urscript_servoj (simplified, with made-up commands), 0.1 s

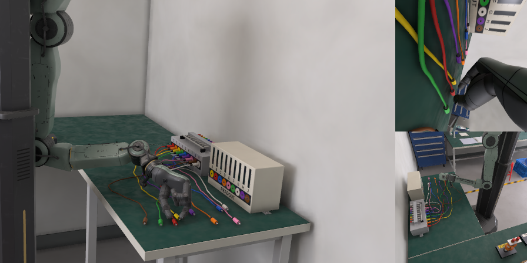R joints 53 -12 111 -53 -55 -8, 192 -453 30, -65 -55 -53, 62 -78 4, 8, tips 19 37 149, 21 75 150, 8 53 89, -13 48 79. Torso joints 639. Base. Camera -918 -1265 663, 80 54 -26, 58 -81 8
servoj([0.9320, -0.2078, 1.9300, -0.9326, -0.9566, -0.1347])
rq_move(238)
set_thumb([0.019, 0.037, 0.149])
set_index([0.021, 0.075, 0.150])
set_middle([0.008, 0.053, 0.089])
set_ring([-0.013, 0.048, 0.079])
set_torso([0.639])
set_base([0.000, 0.000, 0.0000])

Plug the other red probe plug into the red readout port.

servoj([0.9329, -0.2082, 1.8963, -0.9515, -0.9344, -0.1013])
rq_move(237)
set_ring([-0.013, 0.048, 0.080])
set_base([0.000, 0.000, 0.0001])
